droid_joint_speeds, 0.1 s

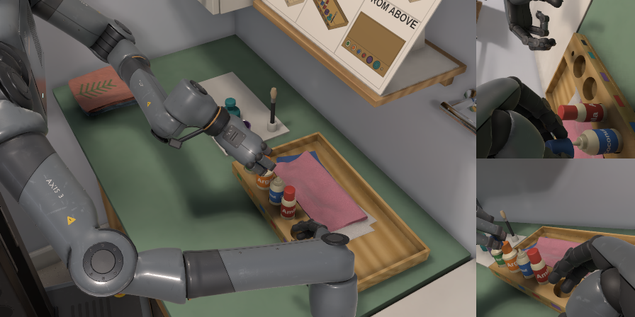R joints 23 53 -16 65 117 -81 -26, 527 -326 143, -42 67 -61, 85 52 0, 53, tips 17 12 124, 27 81 125, 6 81 125, -13 40 67. L joints 38 17 -70 98 -2 -64 12, 532 -118 160, 55 24 -80, -42 91 -1, 15, tips 17 -29 123, 25 -60 124, 6 -61 125, -13 -42 56. Torso joints 743. Camera 261 -930 991, 19 70 -69, 96 -27 -1

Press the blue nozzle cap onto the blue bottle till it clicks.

[0.00, 0.00, 0.00, 0.01, 0.00, 0.00, 0.00, 0.45, 0.000, 0.000, 0.000, 0.000, 0.000, 0.000, 0.000, 0.000, 0.000, 0.000, 0.000, 0.000, 0.18, 0.06, -0.06, -0.24, 0.19, 0.48, -0.34, 1.00, 0.014, -0.012, -0.011, 0.000, 0.000, 0.000, 0.000, 0.000, 0.000, -0.001, -0.009, 0.001, 0.000]
